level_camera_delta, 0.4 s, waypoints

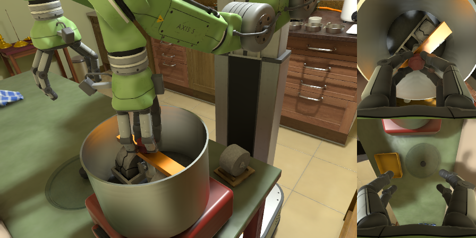R -275 223 537, 0 100 0, -72 0 -70, 94, tips 18 -55 146, 18 55 147, -18 55 147, -18 -54 146. L -90 286 370, 0 100 0, 8 0 100, 13, tips 19 14 146, 18 -14 146, -18 -14 146, -18 14 146. Base. Camera 535, -5 54 84, 100 10 0

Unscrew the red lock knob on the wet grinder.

R500500501500500500501t500500500i500500500m500500500r500500500 L500499501500468500506t500504500i500497501m500497501r500504500 B500500500
